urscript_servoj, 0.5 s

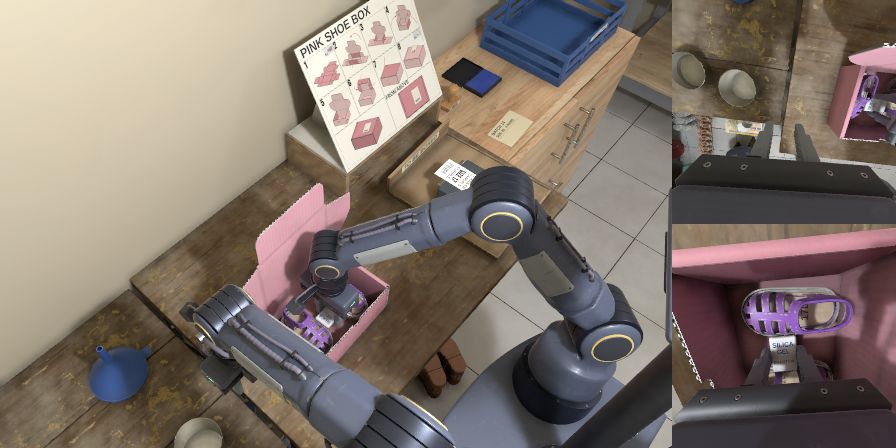R joints -40 54 -13 82 -8 56 -56, 478 55 30, 1 0 -100, 100 6 1, 36. L joints -13 15 -18 93 -16 71 4, 446 292 171, 0 0 -100, 6 -100 0, 30. Torso joints 489. Base. Camera 81 467 1124, 40 -43 -81, -73 -68 0
servoj([-0.7067, 0.9434, -0.2204, 1.4228, -0.1481, 0.9753, -0.9743]) # right
rq_move(172) # right
servoj([-0.2285, 0.2692, -0.3171, 1.6182, -0.2788, 1.2464, 0.0675]) # left
rq_move(187) # left
set_torso([0.489])
set_base([0.000, 0.000, 0.0000])

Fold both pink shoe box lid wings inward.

servoj([-0.7054, 0.9470, -0.2216, 1.4260, -0.1483, 0.9727, -0.9744]) # right
rq_move(144) # right
servoj([-0.2286, 0.2690, -0.3171, 1.6175, -0.2788, 1.2474, 0.0675]) # left
set_base([0.000, 0.000, 0.0002])
